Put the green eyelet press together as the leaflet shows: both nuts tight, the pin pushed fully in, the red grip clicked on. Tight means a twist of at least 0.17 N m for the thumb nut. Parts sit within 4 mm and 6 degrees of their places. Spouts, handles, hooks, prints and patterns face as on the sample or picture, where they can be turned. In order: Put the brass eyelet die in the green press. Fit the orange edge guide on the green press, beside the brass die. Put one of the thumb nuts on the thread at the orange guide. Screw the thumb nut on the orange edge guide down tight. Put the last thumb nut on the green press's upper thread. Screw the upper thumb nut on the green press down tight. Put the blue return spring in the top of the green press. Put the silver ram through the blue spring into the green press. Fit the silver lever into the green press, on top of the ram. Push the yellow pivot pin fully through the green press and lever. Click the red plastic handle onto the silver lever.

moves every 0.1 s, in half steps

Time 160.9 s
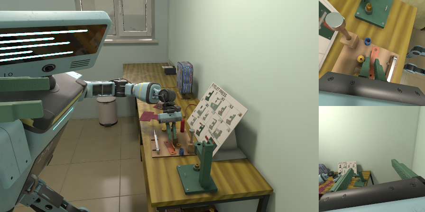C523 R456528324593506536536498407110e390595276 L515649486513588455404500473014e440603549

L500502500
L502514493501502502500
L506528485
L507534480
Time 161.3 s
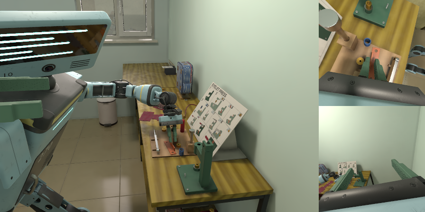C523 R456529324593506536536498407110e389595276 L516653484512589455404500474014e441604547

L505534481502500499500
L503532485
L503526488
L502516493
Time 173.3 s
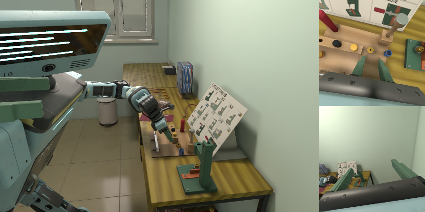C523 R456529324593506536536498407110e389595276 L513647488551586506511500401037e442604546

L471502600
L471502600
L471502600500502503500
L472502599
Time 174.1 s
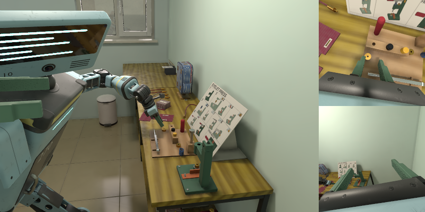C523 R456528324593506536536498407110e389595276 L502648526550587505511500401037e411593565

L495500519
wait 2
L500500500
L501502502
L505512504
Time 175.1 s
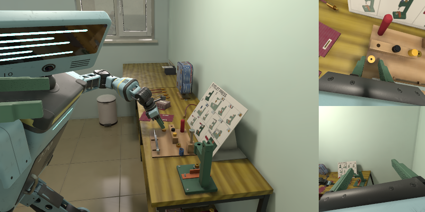C523 R456529324593506536536498407110e389595276 L504654528550587506511500401037e411595565

L514528502e510506497
L514524502e510504497
L514518502e510504497
L507512500
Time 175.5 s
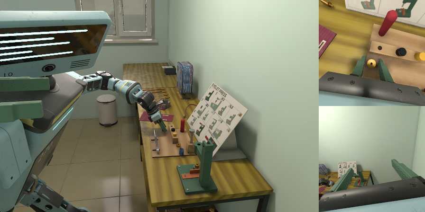C523 R457529324593506536536498407110e390595276 L507659529550587506510500401037e414596564

hold
hold
L498500501499502498463
hold
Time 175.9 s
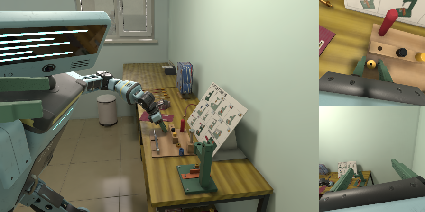C523 R456528324593506536536498407110e390595276 L507659529550586505510500400027e414596564

L500500500500500500500
hold
L499498498
L492484499
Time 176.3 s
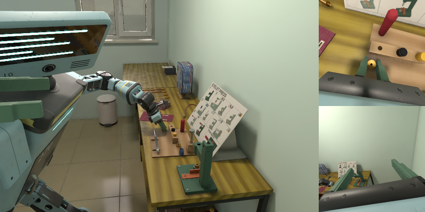C523 R457529324593506536536498407110e390595276 L507659529550586505510500400023e414596564

L483468498
L473452491
L473446478500498500500
L490456450501494502500
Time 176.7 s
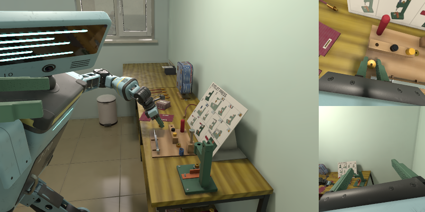C523 R456528324593506536536498407110e390595276 L502650526550586505511500401023e410593565

L511474422501490502500
L521484406501488502500
L525484403500488500500
L523486402500488500500e590526449
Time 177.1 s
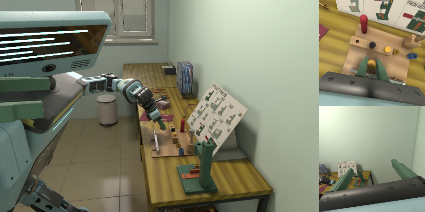C523 R457529324593506536536498407110e390595276 L506645507549586510519500402023e426599559

L521490401500488500500e589520442
L522494403500488500500e586520435
L523498402500488500500e583522427
L523500402500488503500e579520419
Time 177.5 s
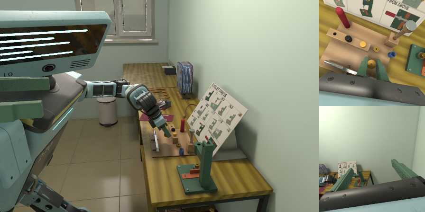C523 R457529324593506536536498407110e389595276 L511644486548587514528500404023e445604544

L523500402501488502500e573516414
L521502401500488500500e565514410
L521504401500488500500e558512408
L523506402500488500500e552510403
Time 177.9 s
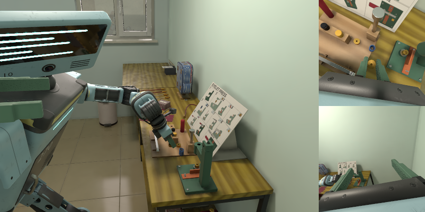C523 R457529324593507536536498407110e390595276 L515644464546587519537500407023e459607525

L522508400498488501500e548494401
L521510401498488501500e542482403
L520510404500490500500e532488400
L519512410499490498500e522498403
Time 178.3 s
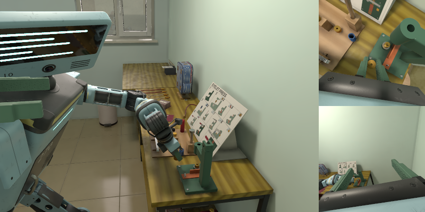C523 R456528324593506536536498407110e390595276 L520646443543587523545501411023e468605502

L516514422499490498500
L512512443500494500500
L508506461500496500500
L504502482
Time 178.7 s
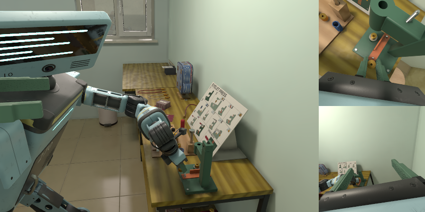C523 R457529324593506536536498407110e390595276 L523648429542587525550500414023e470605487

hold
L501500502
hold
L503502500
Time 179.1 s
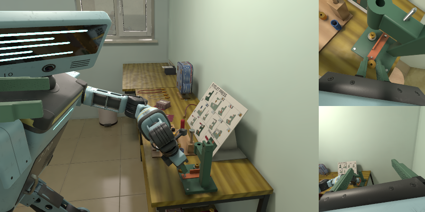C523 R456528324593506536536498407110e390595276 L523648429543587525550500414023e470605487

L513504508499500498500
L524510515500500497500
L524514515500500497500
L514516509
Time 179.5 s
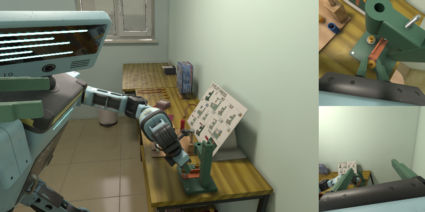C523 R457528324593506536536498407110e390595276 L527650431544586525550499414023e470605488

L506518505
L503520500
L502520499
L500518500
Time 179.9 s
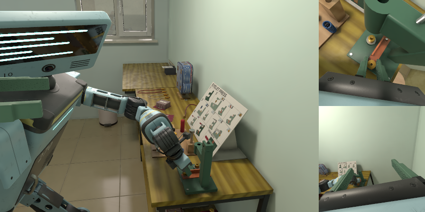C523 R456528324593506536536498407110e389595276 L528654431544586525550500413023e470607487

L500510500
hold
hold
L502506499500500500510
L502506499500500500507
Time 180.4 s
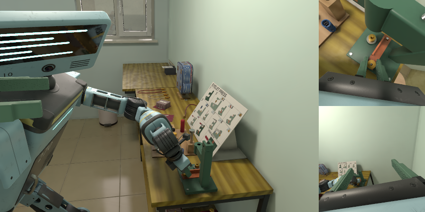C523 R456528324593506536536498407110e390595276 L528655432544586525550499413028e469608487

hold
hold
L490498490
L472500473502500496500
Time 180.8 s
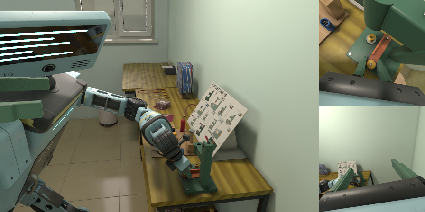C523 R456529324593506536536498407110e390595276 L528656431544586525550499414030e469608487

L485502481
L532502509
L549500528
L526500528
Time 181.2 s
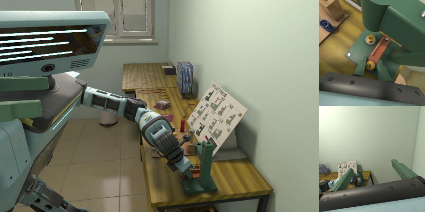C523 R456528324593506536536498407110e389595276 L529656431545585527551500414031e469608486

L484500509
L445498481
L446498466e503494490
L476498468e505482481
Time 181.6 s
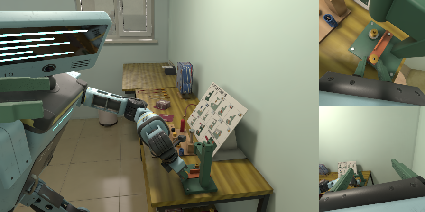C523 R457529324593506536536498407110e389595276 L524656430546585525550499413030e469608488

L520498490e505482484
L557502519e504486495
L558502534
L527500529
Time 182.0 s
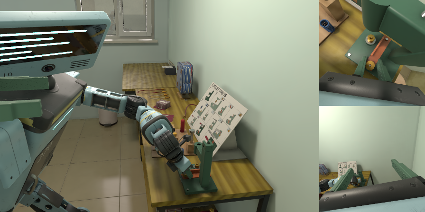C523 R456528324593506536536498407110e390595276 L529656431545585527551500414031e470605486

L484500509
L444498480
L446498466
L477500470
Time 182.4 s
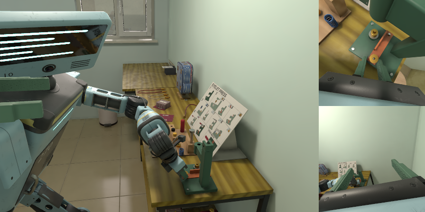C523 R456528324593506536536498407110e390595276 L523656429546585526550499413030e470606488

L520502490
L556502520
L557500535
L527500529
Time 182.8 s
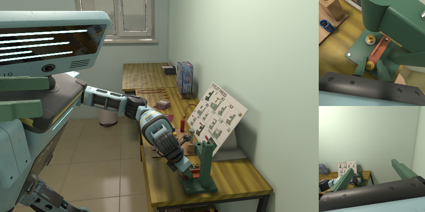C523 R456528324593506536536498407110e389595276 L529656431545585526551500414030e470605487

L484500509
L444498480
L445498467
L476500468
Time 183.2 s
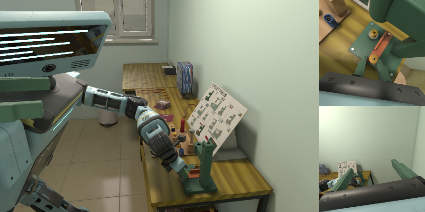C523 R457529324593506536536498407110e389595276 L524656430546585525550499413031e470606488

L519500488
L556502520
L559500535
L527500529
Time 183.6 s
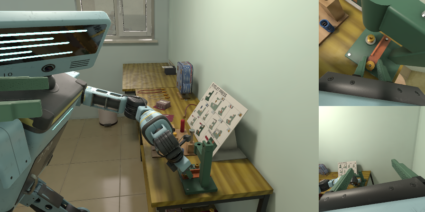C523 R456528324593506536536498407110e389595276 L530656432545585526550500414030e470605487

L484500509
L444498480
L445498467
L477500470
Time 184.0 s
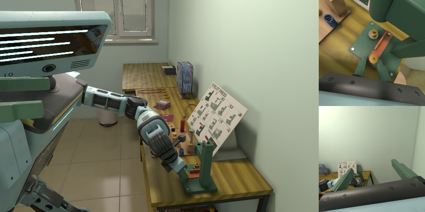C523 R457529324593506536536498407110e389595276 L523656429546585525550499413030e470607488

L520500490
L555502519
L558500534
L529500528
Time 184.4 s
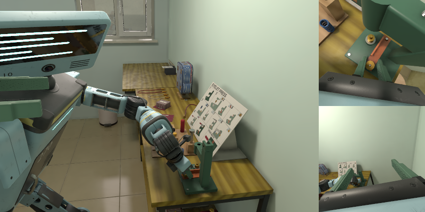C523 R456528324593506536536498407110e390595276 L530656432545585526550500414030e470606487

L484500509
L443498481
L445498467
L477498470
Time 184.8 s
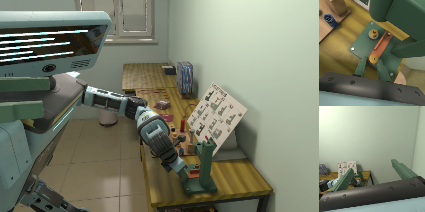C523 R457529324593506536536498407110e390595276 L523656429546585525550499413030e470607488

L520500490
L557502519
L558500534
L526500528
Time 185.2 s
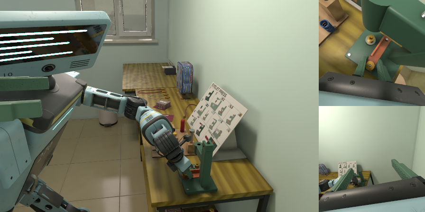C523 R456528324593506536536498407110e389595276 L530656432545585526550500414030e470606486

L483500508
L445500481e499502508
L446500466
L475500471
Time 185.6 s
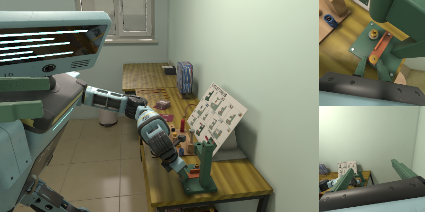C523 R456529324593506536536498407110e390595276 L523656429546585526550499413030e470606488

L517500489
L556500520
L557500535
L527500529
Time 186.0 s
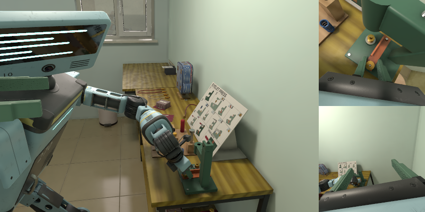C523 R456528324593506536536498407110e389595276 L529656431545585526551500414030e470605487

L484500509
L444498480
L445498467
L473500468
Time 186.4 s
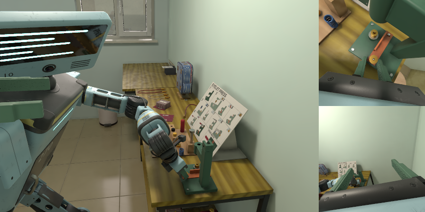C523 R457529324593506536536498407110e390595276 L523656430546585526550499413030e470606488

L519500488
L557502519
L561502537
L546500540
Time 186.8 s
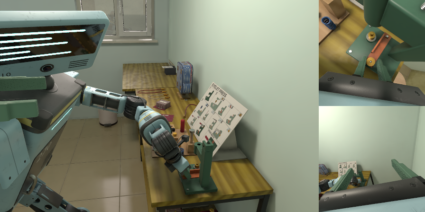C523 R455528324593506536536498407110e389595276 L529655432545585527551500414030e470605486

L491506512
L444498480
L443496465
L468498464
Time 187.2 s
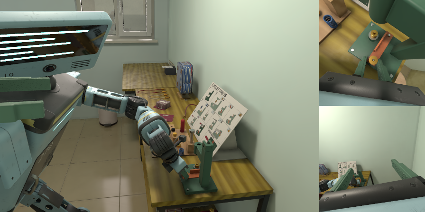C523 R457529324593507536536498407110e390595276 L525656431546585526550499414030e470607488

L517498489
L556502520
L558500534
L534498532
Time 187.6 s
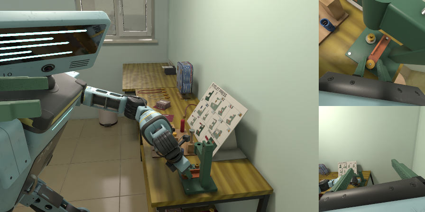C523 R456528324593506536536498407110e389595276 L529656432545585526550500414031e470605486

L506502521
hold
L497500502
hold
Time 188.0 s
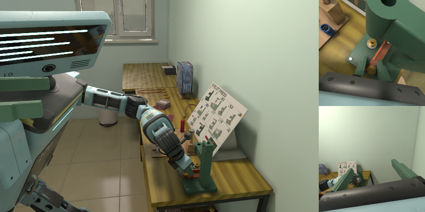C523 R456528324593506536536498407110e390595276 L530656434546585526550499413030e470606489

hold
hold
L465498481
L439498463
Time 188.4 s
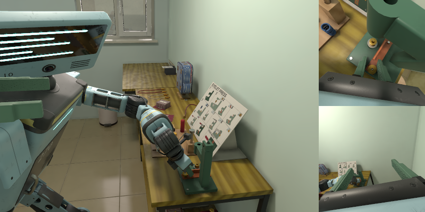C523 R457529324593506536536498407110e390595276 L528656433546585526550499414031e470606489

L451502459
L491498474
L539500505
L564502532
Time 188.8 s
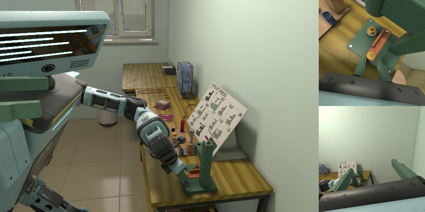C523 R456528324593506536536498407110e389595276 L524656429545585526550500414031e470606486

L552500536
L514500525
L465500497
L437498470
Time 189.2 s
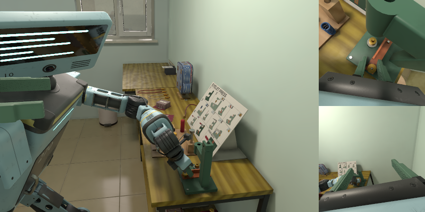C523 R457529324593507536536498407110e390595276 L528656433546585526550499414031e470606489

L455500464
L491500474
L538500504
L563502530
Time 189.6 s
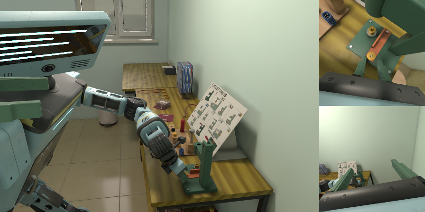C523 R456528324593506536536498407110e390595276 L525656429545585527551500414031e470607486

L548498534
L514500525
L466502495
L440498470e499502498
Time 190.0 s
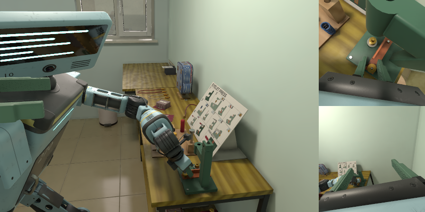C523 R457529324593507536536498407110e390595276 L528656433546585526550499414031e470606489

L455500464
L492498476
L538502504
L563502530
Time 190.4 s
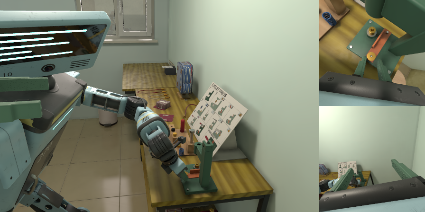C523 R456528324593506536536498407110e390595276 L525656429545585526550500414032e470606486

L549498535
L513500523
L466500495
L437498470
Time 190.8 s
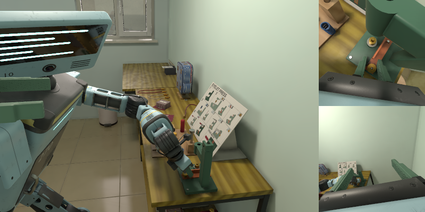C523 R457529324593507536536498407110e390595276 L528656433546585526550499414031e470606489

L455500464
L493500475
L539500505
L561502531
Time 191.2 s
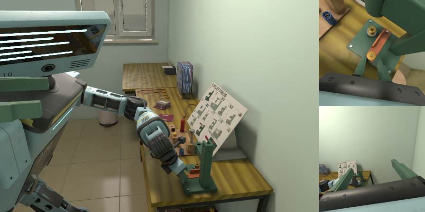C523 R456528324593506536536498407110e389595276 L524656428545585526550500414031e470606485

L553500537
L517502525
L466500498
L439498473
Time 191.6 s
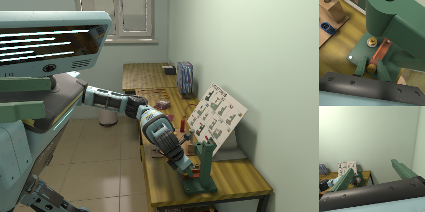C523 R457529324593507536536498407110e390595276 L528656433546585526550499414031e470606489

L473500481500492500500
L518500504501482502500
L530500510
L514502505500496500500
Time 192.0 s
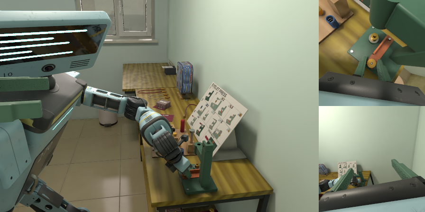C523 R456529324593506536536498407110e389595276 L527656431543585530557500418030e470606485

hold
hold
L500500500500500500470
hold
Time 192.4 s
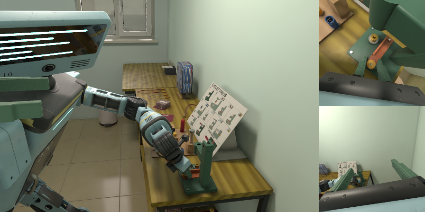C523 R456528324593506536536498407110e389595276 L528656432543585530557499418024e470606485

hold
hold
hold
L500500497500508500500
L502500496500516500500
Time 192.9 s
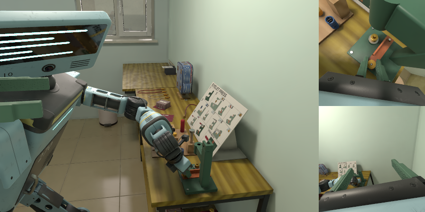C523 R456528324593506536536498407110e390595276 L528656432544585529556499417022e470606485

L502500496500526500500
L502500496500532500500
L502500496500530500500
L502500496499524498500
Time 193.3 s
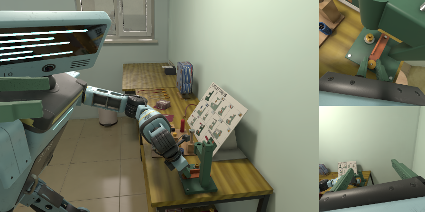C523 R456528324593506536536498407110e390595276 L528656431548585521541500409022e470606490

hold
L502500499499508498500
hold
hold
L502500499499506498510
